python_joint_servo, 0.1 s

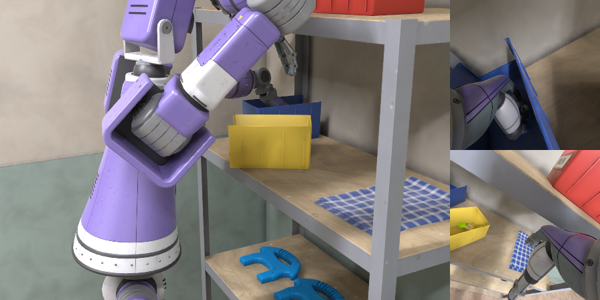R joints 142 15 -81 113 -79 97 -81, 286 54 333, 0 0 -100, 100 0 0, 96, tips 15 -12 123, 21 106 124, 4 106 125, -13 107 122. L joints 80 58 -65 32 93 -62 -17, 518 569 23, -9 -17 -98, -97 -18 13, 4, tips 18 -33 106, 18 -59 108, 6 -45 62, -11 -44 55. Torso joints 542. Camera -107 -1168 526, 22 93 -29, 97 -23 -2
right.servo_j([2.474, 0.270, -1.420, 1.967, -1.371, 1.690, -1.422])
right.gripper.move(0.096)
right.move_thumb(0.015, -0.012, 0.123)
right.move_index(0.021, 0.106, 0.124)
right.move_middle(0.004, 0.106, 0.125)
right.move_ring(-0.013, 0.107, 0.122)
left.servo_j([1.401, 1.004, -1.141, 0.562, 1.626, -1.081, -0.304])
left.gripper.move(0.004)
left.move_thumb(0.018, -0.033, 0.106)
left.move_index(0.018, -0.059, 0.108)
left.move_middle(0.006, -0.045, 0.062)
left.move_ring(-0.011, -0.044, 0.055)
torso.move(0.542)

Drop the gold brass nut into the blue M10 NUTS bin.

left.servo_j([1.377, 0.971, -1.130, 0.511, 1.633, -1.061, -0.329])
left.gripper.move(0.000)
left.move_thumb(0.018, -0.036, 0.104)
left.move_index(0.019, -0.055, 0.105)
